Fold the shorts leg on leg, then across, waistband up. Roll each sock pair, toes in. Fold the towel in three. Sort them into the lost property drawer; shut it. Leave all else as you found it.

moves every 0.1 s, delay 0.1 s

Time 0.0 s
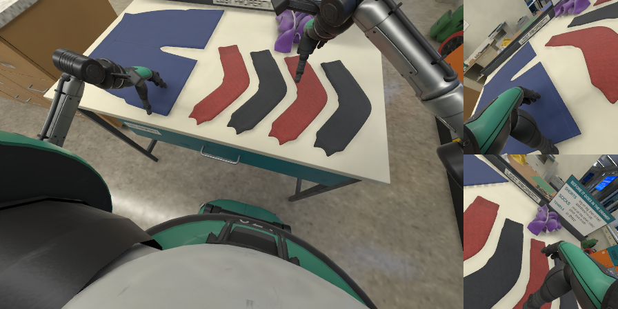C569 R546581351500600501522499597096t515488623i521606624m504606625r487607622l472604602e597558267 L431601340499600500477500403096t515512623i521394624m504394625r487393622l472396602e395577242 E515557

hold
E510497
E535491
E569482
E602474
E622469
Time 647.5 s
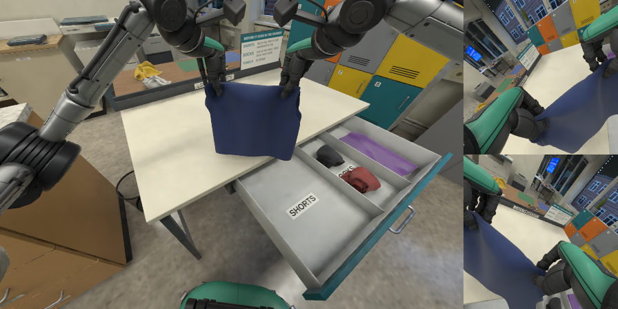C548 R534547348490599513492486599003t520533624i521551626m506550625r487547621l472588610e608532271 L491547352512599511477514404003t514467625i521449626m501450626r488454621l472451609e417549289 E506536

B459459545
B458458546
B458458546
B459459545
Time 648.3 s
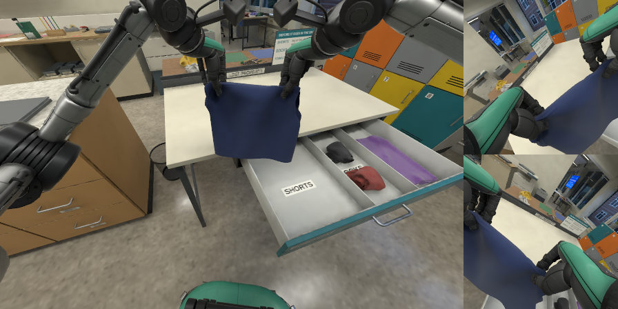C548 R534547348490599513492486599002t520533624i521551626m507550625r487547621l472588610e607532271 L491547352512599512477514404003t514467625i521449626m501450626r488454621l472451609e416550289 E506536

B479480523
B485486516
B492492509
B498495504
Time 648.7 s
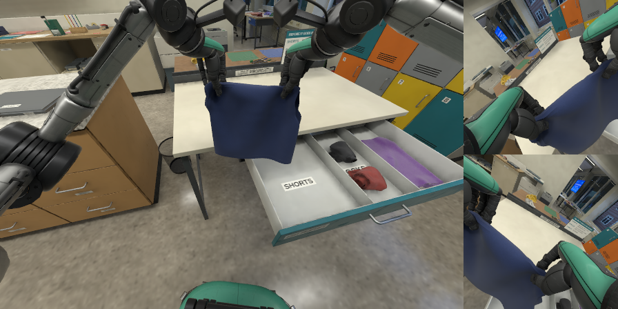C548 R534547348490599514492486599002t521533624i521551626m508549625r487547621l472588610e607532272 L491547352512599512477514404003t514467625i521449626m501450626r488454621l472451609e416550289 E506536

B501491504
B502482508
B504471513
B505462518
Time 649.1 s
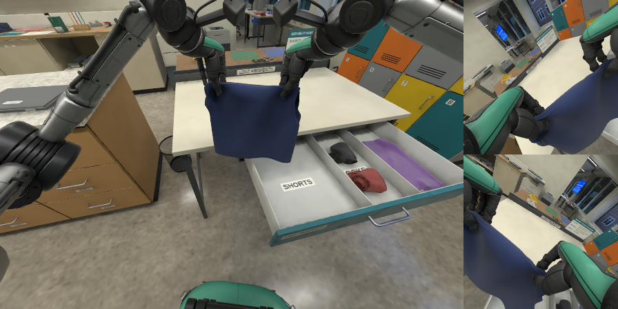C548 R534547348490599513492486599002t521533624i521551626m508549625r487547621l472588610e608532270 L491547352513599511477514404003t514467625i521449626m501450626r488454621l472451609e417549289 E506536

B507453522
B508446525
B509440529
B509435531
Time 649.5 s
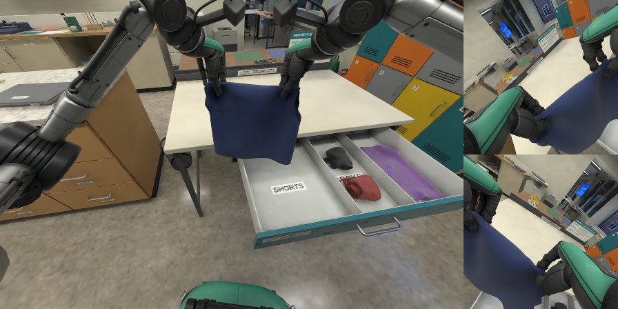C548 R534547348490599513492486599002t521533624i521551626m508549625r487547621l472588610e608532271 L491547352512599511477514404003t514467625i521449626m501450626r488454621l472451609e417550289 E506536

B510431533
B510429534
B511428534
B511429533
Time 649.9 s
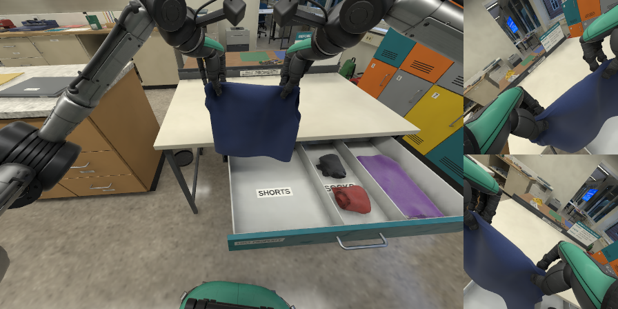C548 R534547348490599513492486599002t521533624i521551626m508549625r487547621l472588610e608532271 L491547352512599511477514404003t514467625i521449626m501450626r488454621l472451609e416550289 E506536

B510432532
B509436531
B508441528
B507448525
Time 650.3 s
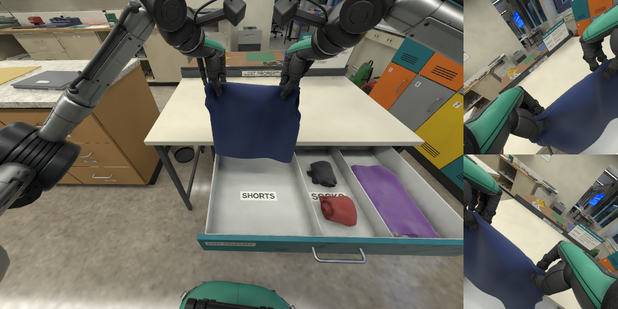C548 R534547348490599513492486599002t521533624i521551626m508549625r487547621l472588610e607532271 L491547352512599511476514404003t514467625i521449626m501450626r488454621l472451609e416550289 E506536

B506456521
B505464517
B503474512
B502484507
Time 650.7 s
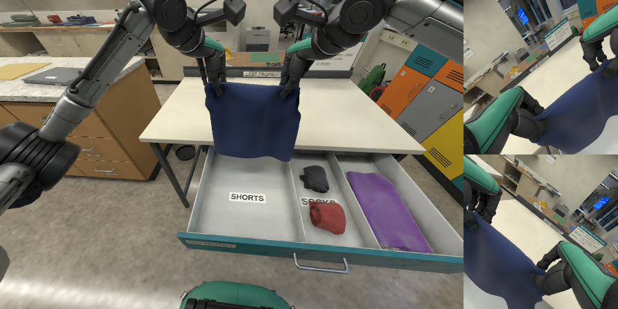C548 R534548348490599513492486599002t521533624i521551626m508549625r487547621l472588610e607532271 L491547352512599511476514404003t514467625i521449626m501450626r488454621l472451609e416550289 E506536

hold
hold
hold
hold
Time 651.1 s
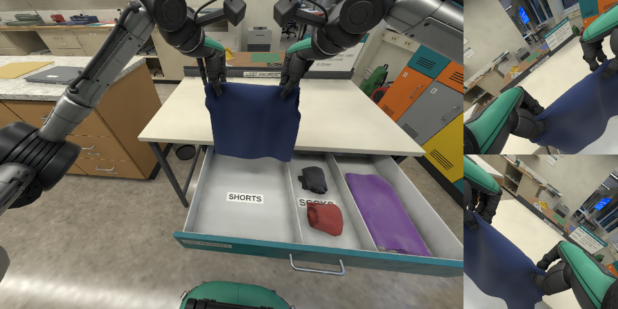C548 R534547348490599513492486599002t521533624i521551626m508549625r487547621l472588610e608532271 L491547352512599511477514404003t514467625i521449626m501450626r488454621l472451609e417550289 E506536

hold
hold
hold
hold
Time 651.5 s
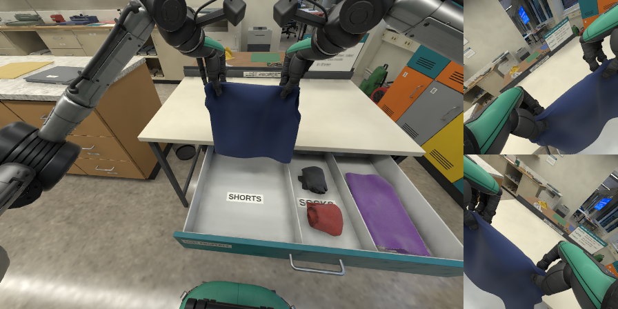C548 R534547348490599513492486599002t521533624i521551626m508549625r487547621l472588610e608532271 L491547352512599511477514404003t514467625i521449626m501450626r488454621l472451609e416550289 E506536

hold
hold
hold
hold
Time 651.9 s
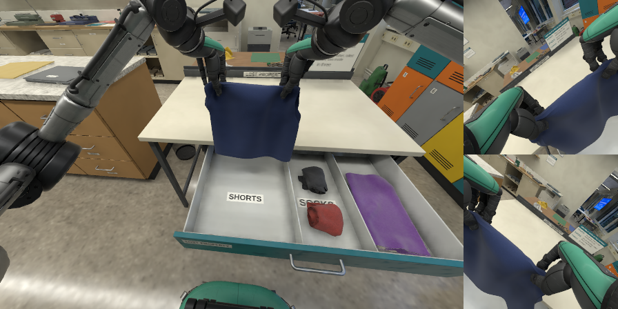C548 R534547348490599513492486599002t521533624i521551626m508549625r487547621l472588610e608532271 L491547352512599511477514404003t514467625i521449626m501450626r488454621l472451609e416550289 E506536

hold
hold
hold
hold
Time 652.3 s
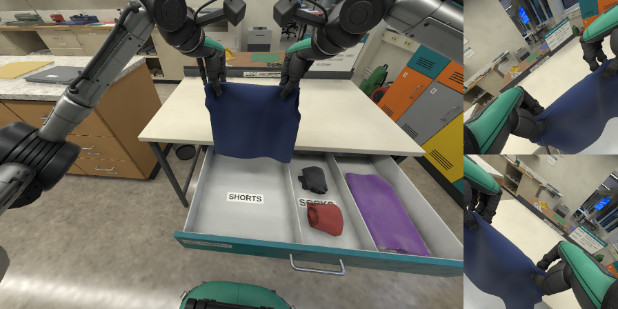C548 R534547348490599513492486599002t521533624i521551626m508549625r487547621l472588610e608532271 L491547352512599511477514404003t514467625i521449626m501450626r488454621l472451609e416550289 E506536

hold
hold
hold
hold
hold
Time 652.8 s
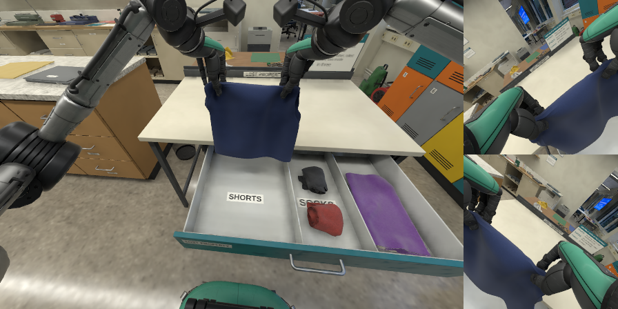C548 R534547348490599513492486599002t521533624i521551626m508549625r487547621l472588610e608532271 L491547352512599511477514404003t514467625i521449626m501450626r488454621l472451609e416550289 E506536

hold
hold
hold
R500502500 L500502500
R499505501 L499505500
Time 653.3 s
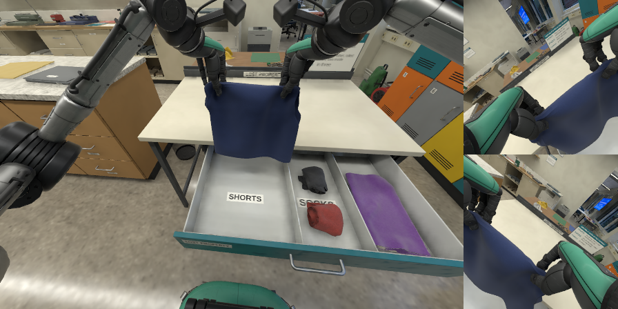C548 R534548348490599513492486599002t521533624i521551626m508549625r487547621l472588610e608532271 L491547352512599511477514404003t514467625i521449626m501450626r488454621l472451609e416550289 E506536

R499508502501499500500 L499509500501499500500
R499511503502499500500 L499511501502499499500
R499514504502499500500 L498514502502499499500
R499516504502498500500 L498515502502499500500
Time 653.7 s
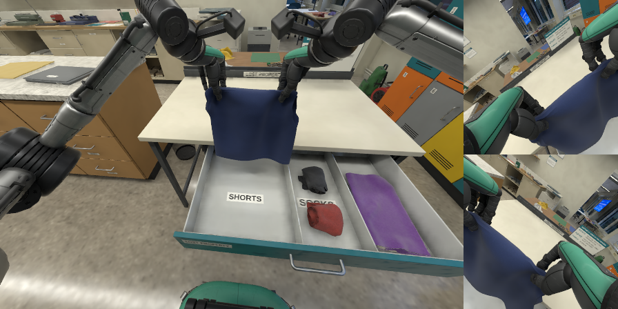C548 R533552350490598515491484598002t521533624i521551626m508549625r487547621l472588610e608535271 L491552353513598514478516404003t514467625i521449626m501450626r488454621l472451609e415553287 E506536

R498516505503498500500 L498516502502498500500
R499517505 L499516503503498499500
R500516505502499500500 L499517503
R500516505502498500500 L499517503502499499500
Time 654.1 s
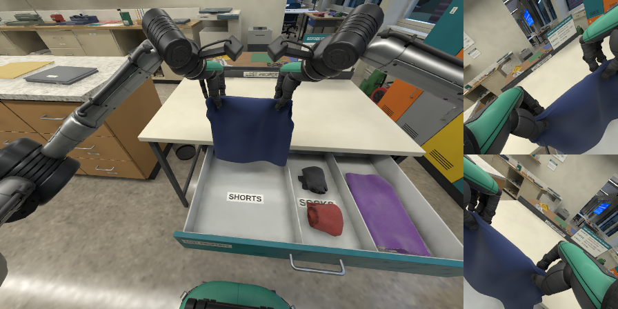C548 R533559352489598518489481598002t521533624i521551626m508549625r487547621l472588610e608538270 L490559354513598517480519404003t514467625i521449626m501450626r488454621l472451609e413557285 E506536

R500516505503498500500 L499516503503499500500
R500517505503499500500 L500517503503499500500
R500516505503500500500 L500516504503499499500
R500516506503500500500 L500516505
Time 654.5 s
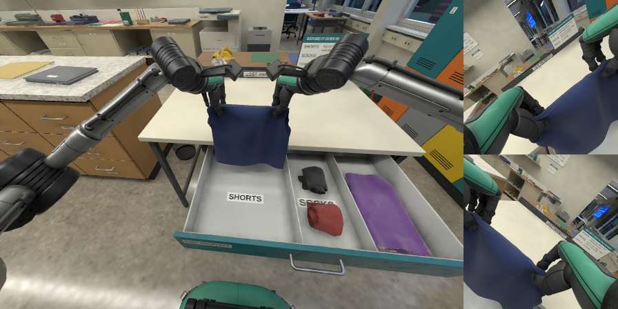C548 R533567355489597521487477597002t521533624i521551626m508549625r487547621l472588610e609542269 L490567356513597521481523405003t514467625i521449626m501450626r488454621l472451609e411560283 E506536

R500516506503499501500e501505498 L500516505503499499500
R500516506503499501500 L500516505
R501516505 L500516505503499500500
R500516505502500500500 L500516505503500499500
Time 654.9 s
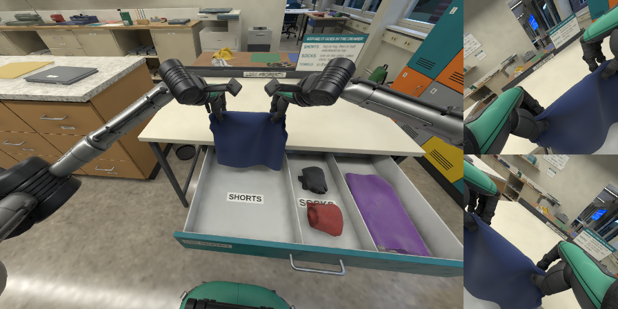C548 R533573358488596525486474596002t521533624i521551626m508549625r487547621l472588610e609545269 L490574358513596524482526405003t514467625i521449626m501450626r488454621l472451609e411564281 E506536

R500517504503499500500 L500517504503500499500
R500516503503499500500 L499517503502499499500
R501517502502500500500 L500517502502499500500e497504496
R501517502 L500517501502500500500
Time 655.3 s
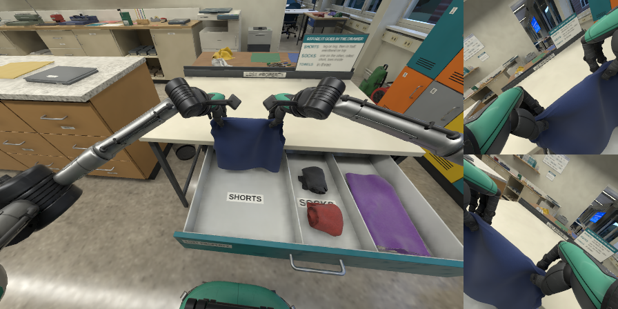C548 R533581359487595528486471595002t521533624i521551626m508549625r487547621l472588610e609548268 L490581360514595527483529406003t514467625i521449626m501449626r488454621l472451609e410566279 E506536

R500518501502500500500 L500516501
R499517500 L500517499501500499500
R499516496 L500515496
R499513492 L499514492
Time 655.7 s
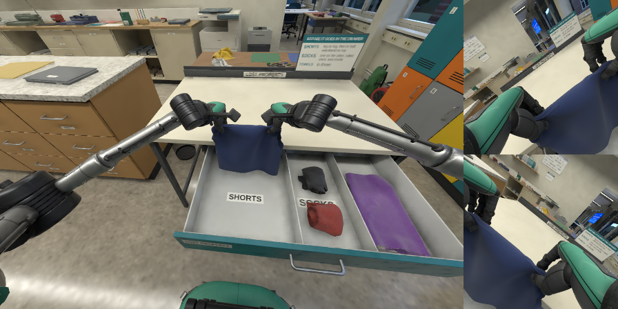C548 R533588359487595529486469594002t521533624i521551626m508549625r487547621l472588610e609552267 L490588360515595529483531406003t514467625i521449626m501449626r488454621l472451609e409569276 E506536

R499513488 L499512488
R500512486e506502493 L499512486
R500513485 L499512486
R499512487 L499513487
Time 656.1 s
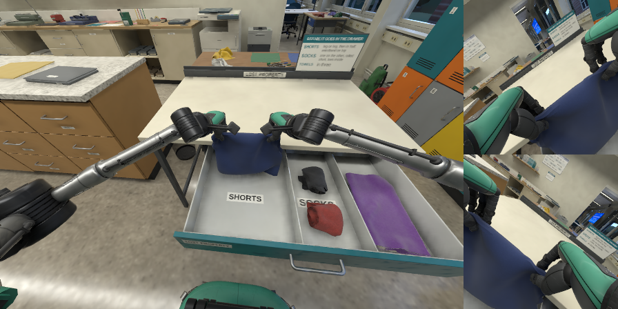C548 R533593355487595529486469594002t521533624i521551626m508549625r487547621l472588610e610553265 L490593356515595529483531407003t514467625i521449626m501449626r488454621l472451609e408571274 E506536

R498513487 L499513487
R499512487 L498513487
R499512487 L499512487
R499511487 L499512487
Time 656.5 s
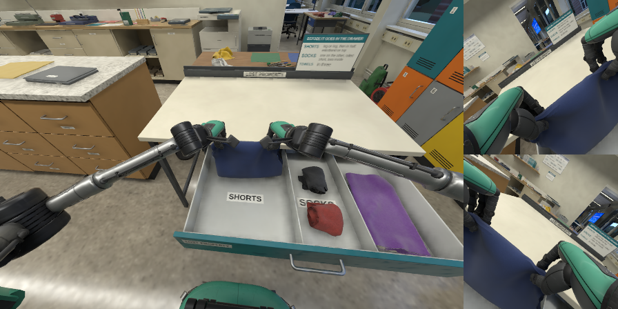C548 R532599349487595529486469594002t521533624i521551626m508549625r487547621l472588610e612556262 L490599350515595529483531407003t514467625i521449626m501449626r488454621l472451609e405574270 E506536

R499510488 L499510488
R499509489 L498509489
R499507492 L499506492
R499505495 L500504494
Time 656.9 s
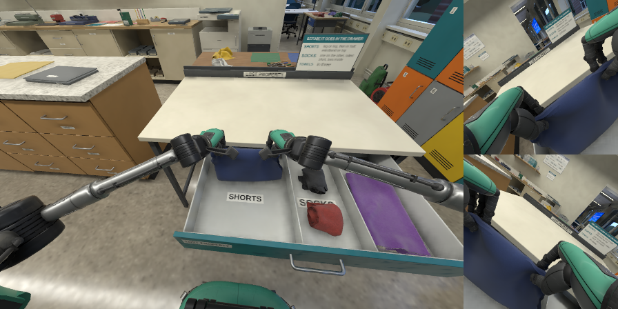C548 R532603345487595529486469594002t521533624i521551626m508549625r487547621l472588610e613558260 L489603346515595529483531407003t514467625i521449626m501449626r488454621l472451609e403575267 E506536

R499502497 L500502497
hold
hold
hold
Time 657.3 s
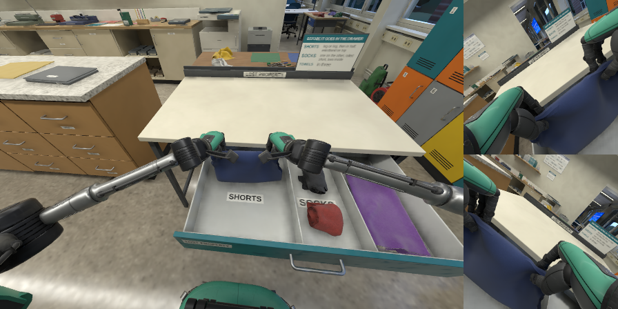C548 R532604344487595529486469594002t521533624i521551626m508549625r487547621l472588610e613558260 L489604345515595529483531407003t514467625i521449626m501449626r488454621l472451609e403575266 E506536

hold
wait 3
R500501498 L500500498
R500503495 L499502496
R500505493 L499505493
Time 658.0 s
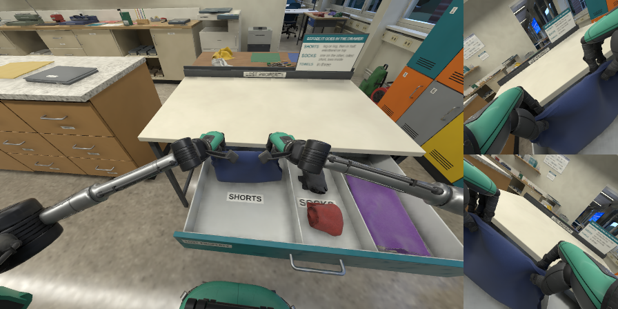C548 R532604343487595529486469594002t521533624i521551626m508549625r487547621l472588610e614559259 L489604344515595529483531406003t514467625i521449626m501449626r488454621l472451609e403575266 E506536

R499506491 L499507491499500500500e496498497
R499508489499500500500 L499508490
R499510487 L499509489
R499511487499501500500 L499510488499501501500
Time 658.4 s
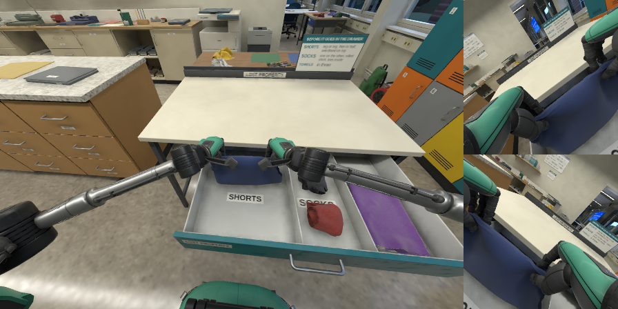C548 R531608339487595528486470594002t521533624i521551626m508549625r487547621l472588610e614560257 L489608340515595528483530406003t514467625i521449626m501449626r488454621l472451609e401576264 E506536

R499510487499501500500 L499510488
R499510487 L498510487
R499510487499500500500e502501496 L498510487
R499510487e502501497 L498510488499500500500
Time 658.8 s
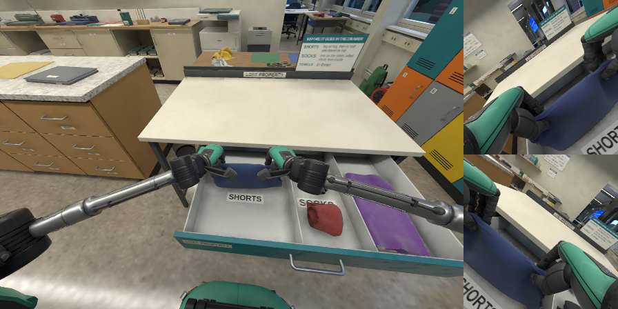C548 R531612334487595527487471595002t521533624i521551626m508549625r487547621l472588610e615562255 L488612335514595527482529406003t514467625i521449626m501449626r488454621l472451609e400577261 E506536

R499509488 L499509488
R499511487499500500500 L499510488499501500500
R499510488499501500500 L499510488
R498510487498501500500 L498510487499500501500
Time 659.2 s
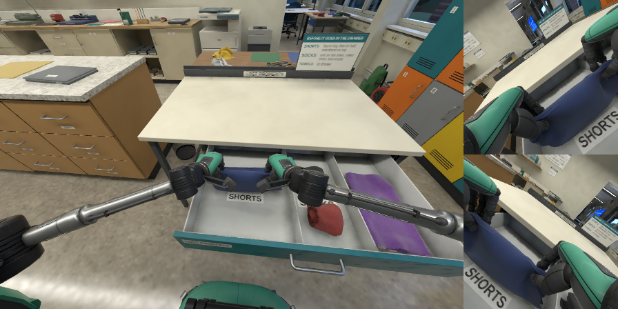C548 R531616329487596527487472595002t521533624i521551626m508549625r487547621l472588610e616563253 L488616330514596526481528406003t514467625i521449626m501449626r488454621l472451609e398577258 E506536

R498510487498500500500 L499510487498500501500
R499510487497500500500 L499510488497500501500
R499510487497500499500 L499510488496500500500
R499509488497500499500 L499510488496500500500
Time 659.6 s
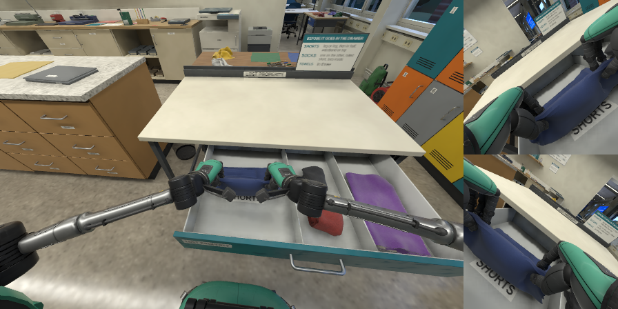C548 R530621323488597523488476596002t521533624i521551626m508549625r487547621l472588610e616565252 L488621325513597522480524405003t514467625i521449626m501450626r488454621l472451609e398578256 E506536

R498509488497499500500 L499509487497500501500
R499510488496500500500 L499510487497500501500
R499510487496500500500 L499510488497500501500
R499510488496500499500 L498510488496500501500
